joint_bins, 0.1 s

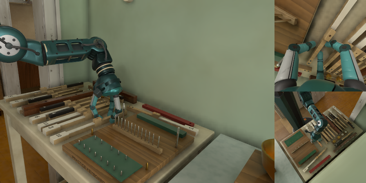R joints 47 29 63 -40 -86 -98, 346 -391 18, -1 0 -100, 62 78 0, 31, tips 0 -24 152, 21 12 153, -21 12 153. Torso joints 768. Base. Camera -321 -524 358, 94 5 -33, 7 -100 6

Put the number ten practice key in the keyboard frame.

128 128 128 128 128 128 49 128 133 128 128 128 128 128 128 128 128 128 128 128
